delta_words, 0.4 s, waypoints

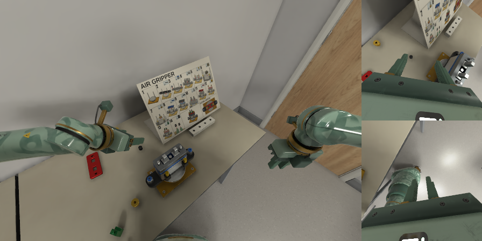R 321 451 207, 0 100 0, 100 0 1, 23. L -175 413 295, 28 78 56, 90 -1 -43, 70. Base. Head 0 48. Camera 593, 0 74 67, 100 0 0

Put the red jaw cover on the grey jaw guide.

R right 0 L left 81 down 32 away 6 tipnear 14 ccw 21 tipleft 4 B500500500
